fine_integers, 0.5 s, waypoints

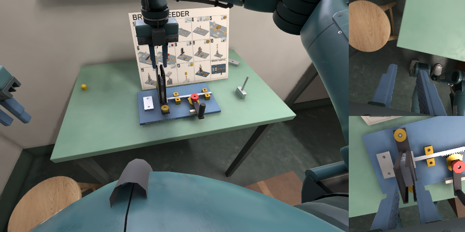R 549 -62 993, 0 1 -100, 0 -100 -1, 24. L 400 300 983, 0 0 -100, 0 -100 0, 29. Base. Head -12 50. Camera 105 -16 1257, 63 -13 -77, -21 -98 0
54886,-6178,99268,-31366,50,-67,2380,40044,30045,98254,-31394,50,9,2867,0,0,0,-2105,8714

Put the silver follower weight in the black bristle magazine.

54675,-13529,99095,-31363,-91,-78,2780,40026,30048,98263,-31394,50,6,2867,6,2,0,-2104,8711
